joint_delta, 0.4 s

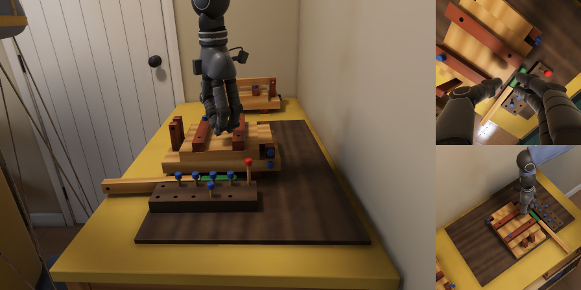R joints 92 50 -119 104 -60 -4 -145, 700 -334 166, 0 6 -100, 31 -95 -6, 24, tips 0 -24 177, 15 23 179, -15 22 178. Torso joints 924. Base. Camera 605 -980 394, 12 91 -40, 98 -17 -8

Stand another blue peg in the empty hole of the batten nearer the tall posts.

R474521489479486420607499t500500500i500500500m500500500 B500500500
